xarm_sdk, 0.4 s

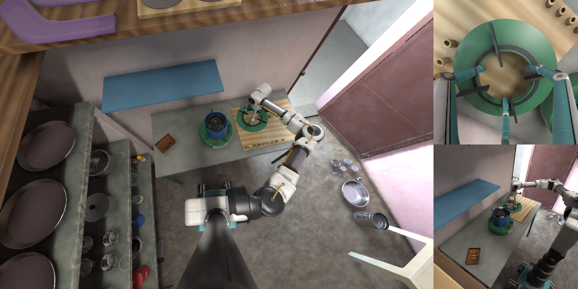R 639 -342 87, 0 0 -100, -19 98 0, 101, tips 0 -58 200, 49 29 201, -48 28 201. Base. Camera 55 -15 1078, 36 -3 -93, -9 -100 -1
arm.set_servo_cartesian([638.8, -341.6, 87.3, -179.8, 0.0, -169.2])
arm.set_gripper_position(490)
arm.move_thumb(0.0, -57.9, 200.5)
arm.move_index(49.3, 28.6, 200.5)
arm.move_middle(-47.9, 27.9, 200.8)
base.move(0.0, 0.0, 0.0)

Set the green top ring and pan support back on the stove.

arm.set_servo_cartesian([638.7, -340.7, 134.2, -179.8, 0.0, -169.2])
arm.set_gripper_position(850)
arm.move_thumb(0.0, -91.5, 195.0)
arm.move_index(97.1, 55.8, 187.6)
arm.move_middle(-95.6, 58.4, 187.0)
base.move(-0.1, 0.0, 0.0)
